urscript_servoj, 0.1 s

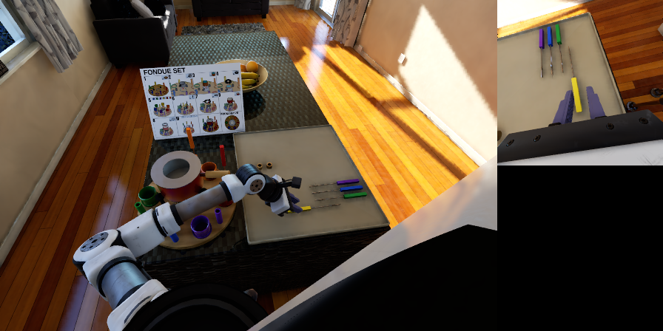R joints -32 63 103 121 102 55 26, 490 -363 803, -26 -63 -73, -93 38 1, 25. Torso joints 652. Base. Camera 237 -39 1440, 57 -33 -76, -50 -87 0
servoj([-0.5570, 1.0909, 1.7948, 2.1134, 1.7827, 0.9512, 0.4550])
rq_move(197)
set_torso([0.652])
set_base([0.000, 0.000, 0.0000])

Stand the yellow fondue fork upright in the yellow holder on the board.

servoj([-0.5437, 1.0046, 1.8070, 2.0374, 1.7599, 0.8531, 0.5561])
set_base([0.000, 0.000, -0.0001])
